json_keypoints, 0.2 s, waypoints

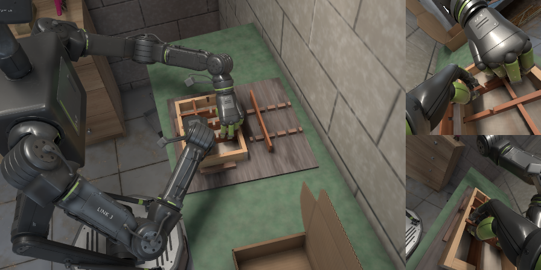R 383 18 58, -5 17 -98, 0 99 17, 1, tips 14 37 124, 24 53 125, 1 53 125, -10 43 56, -22 42 51. L 495 15 60, -6 -7 -100, -7 100 -7, 2, tips 16 -37 124, 26 -52 125, 6 -54 125, -10 -43 56, -22 -42 51. Base. Camera 389 -744 1021, 3 62 -78, 98 -17 -10
{"right": {"points": [389.3, -1.9, 176.1, 383.2, 7.5, 56.1, 383.2, 28.5, 59.6], "thumb": [14.3, 36.8, 123.7], "index": [23.7, 53.2, 125.1], "middle": [1.2, 52.9, 125.1], "ring": [-10.2, 42.7, 55.6], "little": [-21.9, 41.6, 50.7]}, "left": {"points": [502.1, 23.3, 179.3, 493.9, 25.4, 59.1, 495.5, 3.9, 60.5], "thumb": [15.6, -36.8, 124.5], "index": [25.7, -52.4, 125.0], "middle": [6.0, -54.4, 124.7], "ring": [-9.9, -43.1, 55.8], "little": [-21.5, -41.5, 51.4]}, "base": [0.0, 0.0, 0.000]}

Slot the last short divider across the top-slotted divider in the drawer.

{"right": {"points": [389.9, -2.3, 162.9, 383.5, 6.9, 43.0, 383.6, 26.7, 46.2], "thumb": [18.3, 63.0, 112.5], "index": [20.6, 40.8, 119.8], "middle": [5.2, 38.6, 117.6], "ring": [-10.4, 43.0, 55.2], "little": [-21.2, 40.7, 51.3]}, "left": {"points": [501.8, 23.3, 170.3, 493.1, 25.2, 50.2, 494.5, 4.7, 51.5], "thumb": [20.6, -64.8, 112.4], "index": [19.6, -35.4, 116.9], "middle": [5.7, -45.0, 120.1], "ring": [-10.2, -42.6, 55.9], "little": [-21.1, -41.5, 51.4]}, "base": [-0.3, -0.2, 0.000]}
